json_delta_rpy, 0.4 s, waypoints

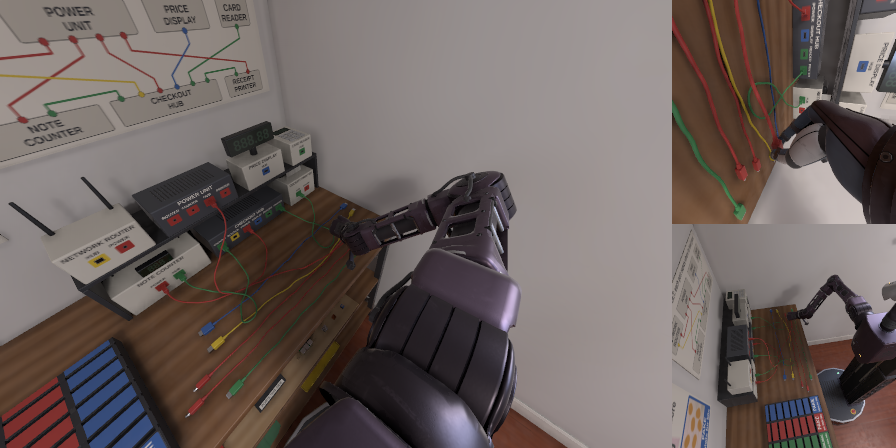R 388 -490 73, 8 -70 -71, 99 12 0, 2, tips 12 29 105, 13 48 106, 5 38 53, -8 36 47, -18 35 43. Base. Head -52 45. Camera 100 -68 623, 44 -56 -71, -79 -61 0

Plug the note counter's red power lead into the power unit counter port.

{"arm": {"position": {"x": -3.0, "y": 50.4, "z": 24.9}, "rotation": {"roll": 4.9, "pitch": 11.4, "yaw": 6.7}, "grip": 0.00, "thumb": {"thumb_x": 1.7, "thumb_y": 14.0, "thumb_z": -5.0}, "index": {"index_x": 3.0, "index_y": -15.0, "index_z": -6.0}, "middle": {"middle_x": 0.0, "middle_y": 0.0, "middle_z": -0.1}, "ring": {"ring_x": -0.6, "ring_y": -0.3, "ring_z": 0.3}, "little": {"little_x": 0.6, "little_y": -0.7, "little_z": 0.7}}, "base": {"forward": -0.1, "left": -0.1, "turn_left": 0.0}, "head": {"pan": 0.1, "tilt": 0.0}}
